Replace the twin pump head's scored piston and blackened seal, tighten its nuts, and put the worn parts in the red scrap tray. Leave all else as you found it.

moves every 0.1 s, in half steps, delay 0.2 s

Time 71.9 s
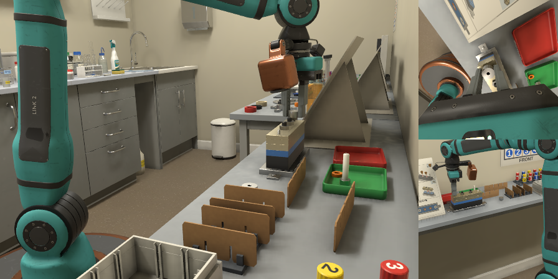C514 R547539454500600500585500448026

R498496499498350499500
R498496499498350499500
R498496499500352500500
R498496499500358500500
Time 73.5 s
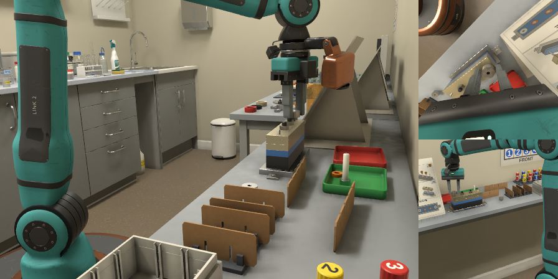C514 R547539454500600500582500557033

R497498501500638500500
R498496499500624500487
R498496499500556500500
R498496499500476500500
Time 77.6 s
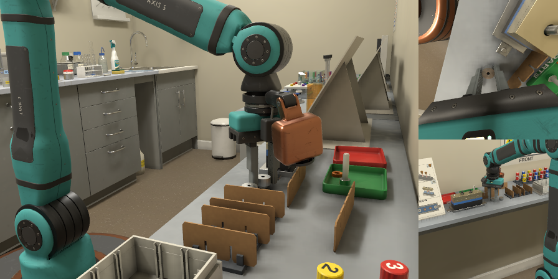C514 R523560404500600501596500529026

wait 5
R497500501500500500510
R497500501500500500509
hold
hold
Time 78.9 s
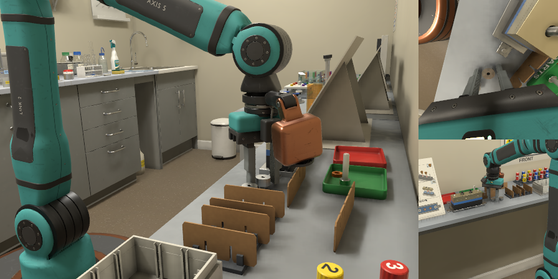C514 R522560404500600501596500529035

R509392524500514500523
R526400552500532500500
R543416585500550500500
R556432610500564500500
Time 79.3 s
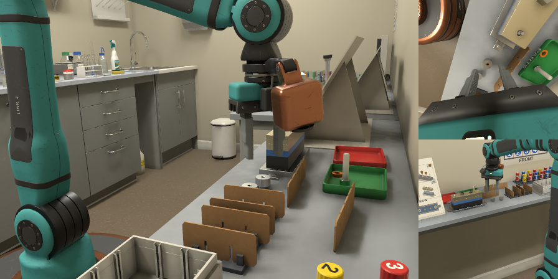C514 R523545406500600500597500526056

R564444625500572500500
R566454630500578500500
R563476622502572501500
R551508604503562499500
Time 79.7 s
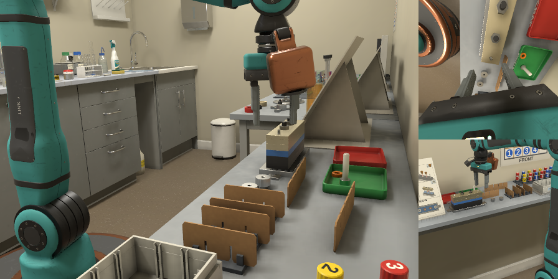C514 R531535422500600500600500493058

R538546575503544499500
R522576544501528498500
R508582521
R501572509
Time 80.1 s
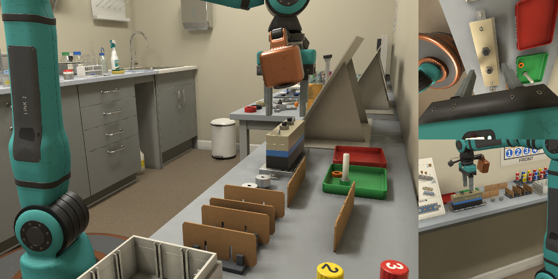C514 R539536437500600500592500462058

R499550504
hold
hold
hold
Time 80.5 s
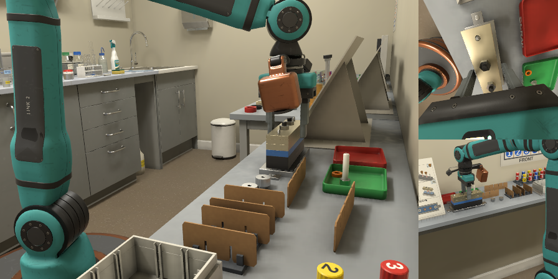C514 R540548439500600500591500458058

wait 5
R496496499
hold
hold
R498498499500500500476
hold
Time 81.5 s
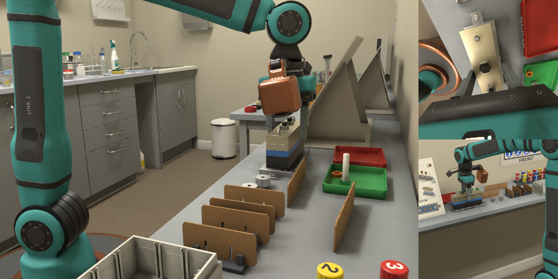C514 R540548439500600500591499458058

hold
hold
hold
hold
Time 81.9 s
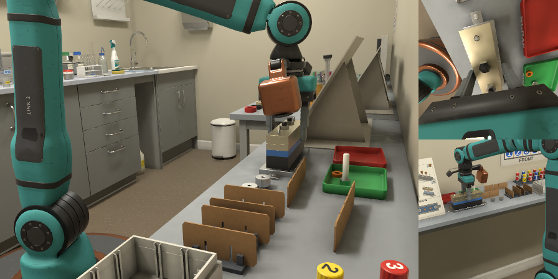C514 R540548439500600500591500458058

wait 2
R498482499
R498456499
R498424499
R496392501500500500500
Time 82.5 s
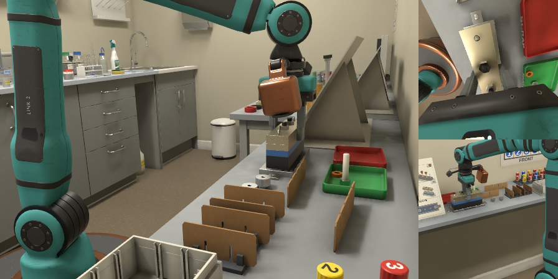C514 R540548439500600500591500458044

R480390490
R451422470
R422468448
R399510433
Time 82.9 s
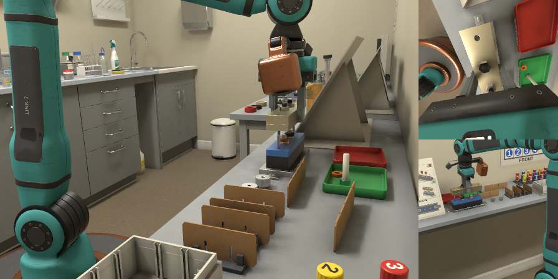C514 R540536439500600500591500458044

R389538426
R385552424500500500500
R396564432
R416574447
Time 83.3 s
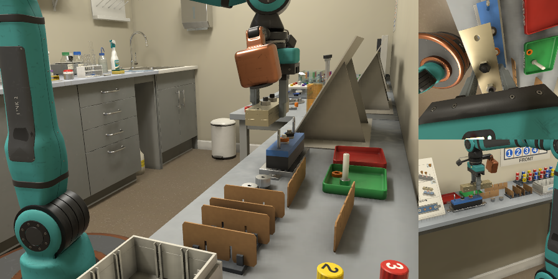C514 R527535430500600500591500458044

R444584466
R470592482
R486586491
R494568498
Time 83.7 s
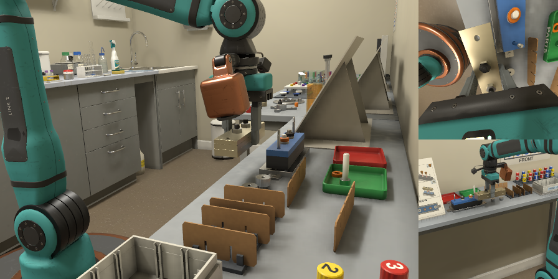C514 R514547420500600501591500458044

R496544499
R497520501
hold
hold
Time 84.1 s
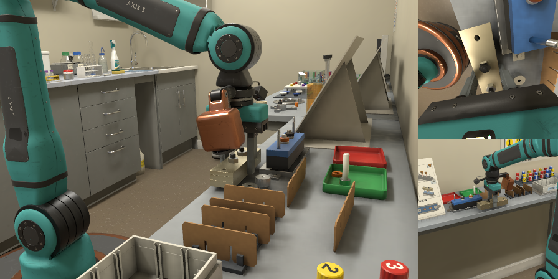C514 R512560419500600500591500458044

hold
R497500501500500500510
hold
hold
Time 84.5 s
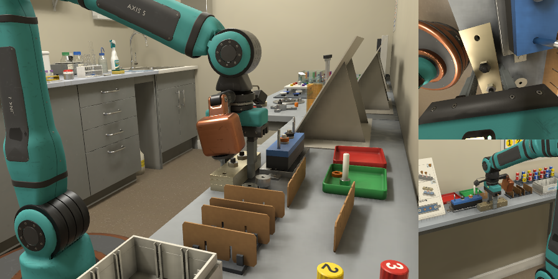C514 R512561419500600500591500458044

hold
R498494499
R498470499
R498442499
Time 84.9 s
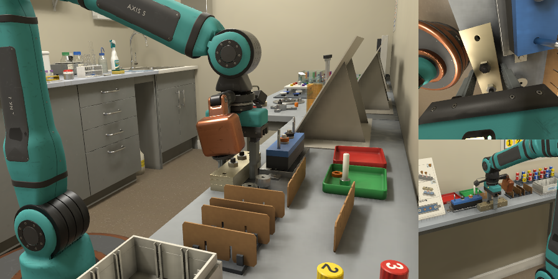C514 R512561419500600500591500458054

R501412503
R508394509500500500478
R532394527
R559402548
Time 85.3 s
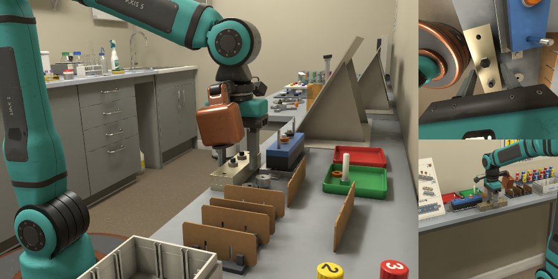C514 R512555419500600500591500458054

R584418568
R598432581
R607444588
R609456588
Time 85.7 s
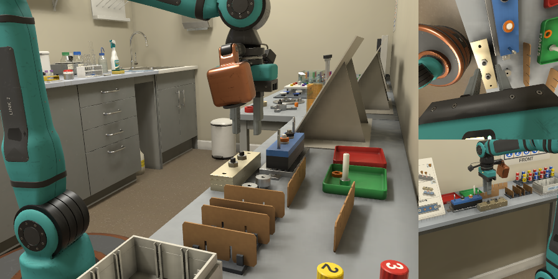C514 R519539425500600500591500458032

R598488581
R582524567
R555560546
R532578527
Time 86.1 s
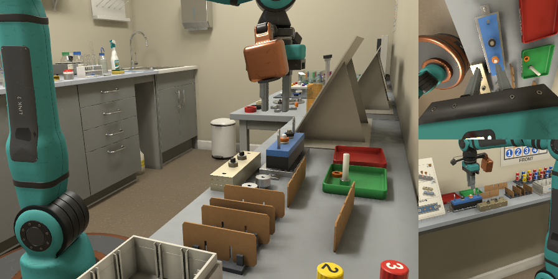C514 R535532438500600499591500458032

R513574512
R503560505
R499536502
hold
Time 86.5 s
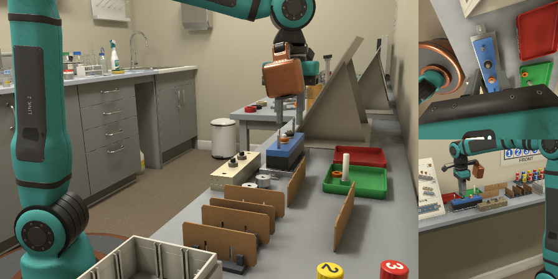C514 R543543444499600500591500458032

hold
hold
hold
R496498499500500500482
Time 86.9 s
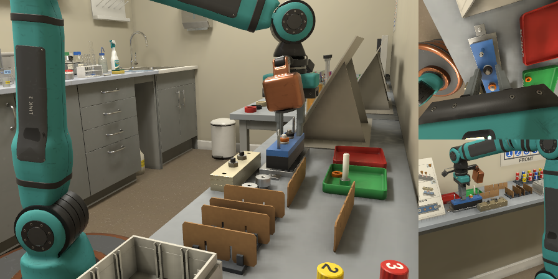C514 R543547444500600500591500458032

hold
hold
R497498501
R497494501
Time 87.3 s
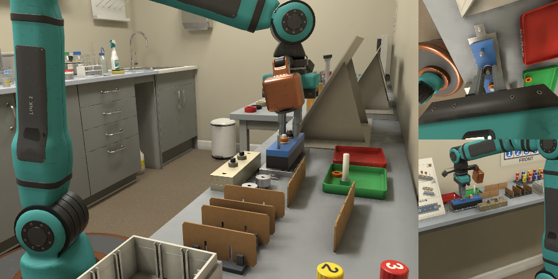C514 R543548444500600500591500458019

R497474501
R500448500
R508420496
R520404489500502500500
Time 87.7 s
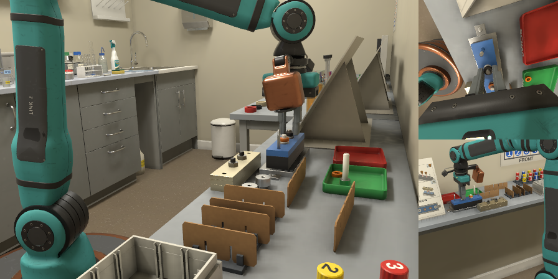C514 R543546444500600500591500458019

R545400476500504500500
R570408463500506500500
R595428452500508500500
R606452447500510500500
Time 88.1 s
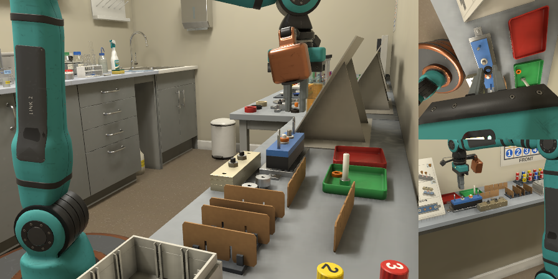C514 R547532442500600500590500457019

R606484447500510500500
R599514451501508498500
R578546459501506498500
R557568472
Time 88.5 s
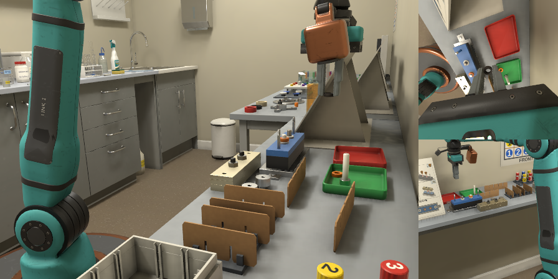C514 R563525435499600500588501453019

R533584483
R518592491498502499500
R508596496
R503596497
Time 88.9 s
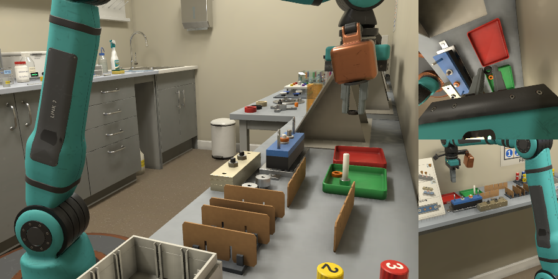C514 R572536431500600501587501451019

R500596500
R498590499
R496572501
R496554501
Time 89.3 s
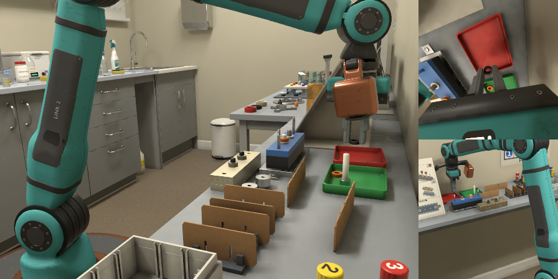C514 R573551430500600500587500451019

R496530499
R498514499
R498504499
hold
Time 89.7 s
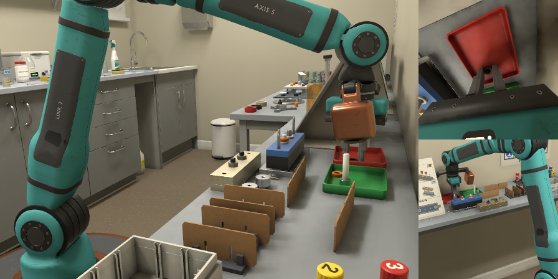C514 R573560430500600500587500451019

hold
R497498501501500498510
R497498501501500498509
hold
R498498499500500500500
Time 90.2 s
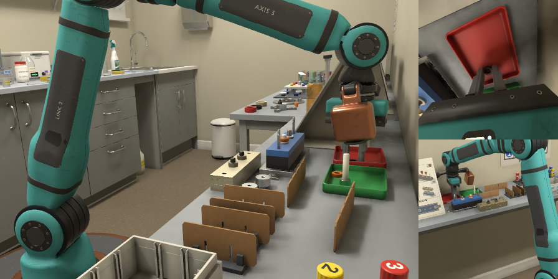C514 R573560430500600500587500450027

R498484499
R498462499
R497432501
R496408501
R487394502
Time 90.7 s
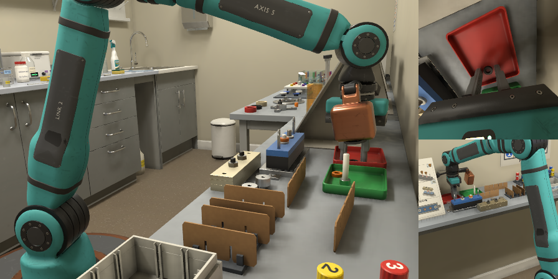C514 R573559430500600500587500450028

R475388507500498500500
R450400514500496500500
R424420522500494500500
R399454529500492500529
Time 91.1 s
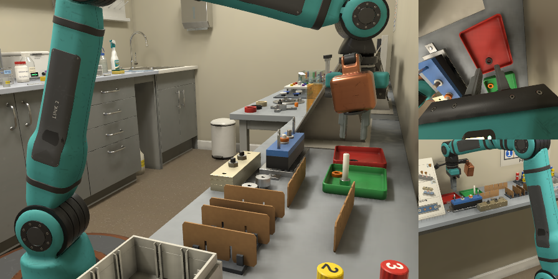C514 R572545430500600500587500451028

R383488533500492500500
R376518535500490500500
R379540533500492500500
R397556529500492500500
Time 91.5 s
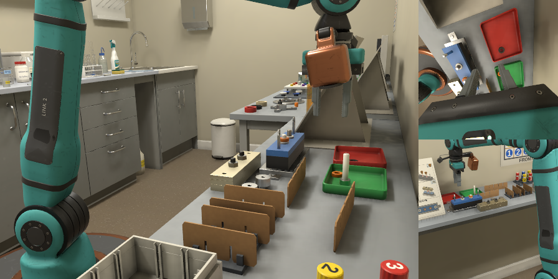C514 R559536434500600500589500454055

R426568521
R457568512
R479560506
R491540503
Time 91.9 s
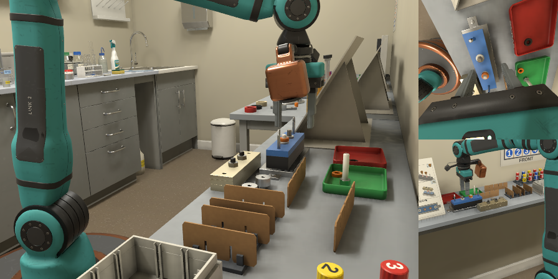C514 R542543438501600500591499458057

hold
hold
R498500499
hold
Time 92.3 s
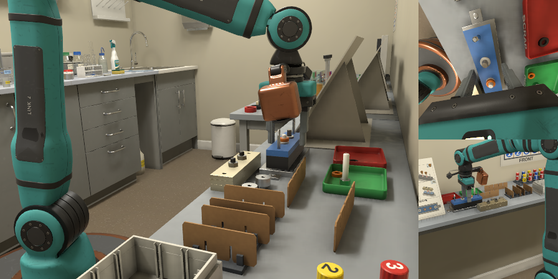C514 R540551439500600500591500458057

hold
R498498499500500500477
hold
hold
hold
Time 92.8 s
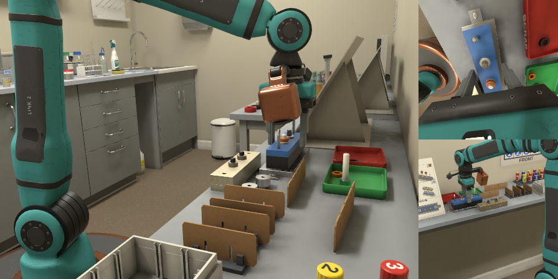C514 R540552439500600500591500458049

R497486501
R497468501
R497440501502500501500
R496414499
R496396501
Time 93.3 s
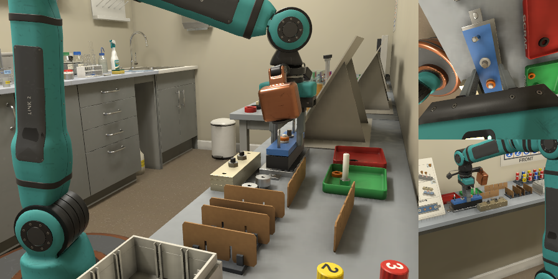C514 R540551439500600500591500458043

R497386503
R495406524
R492446552
R488492578
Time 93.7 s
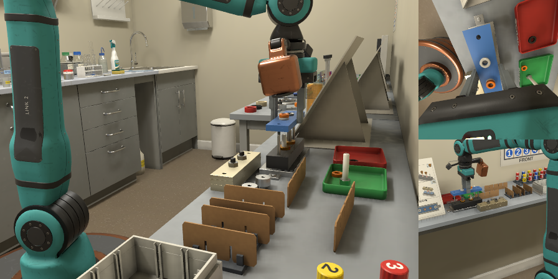C514 R540537439500600500591500458043

R485526594
R484542600
R483550602
R483554602
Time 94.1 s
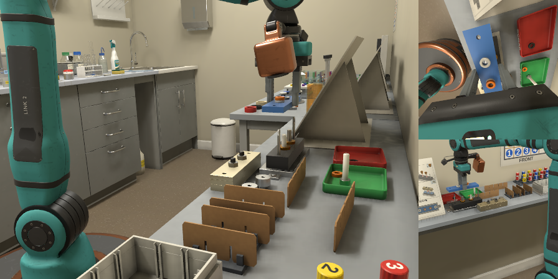C514 R539532448500600500591500458043

R484558600
R486566586
R489576563
R493582537
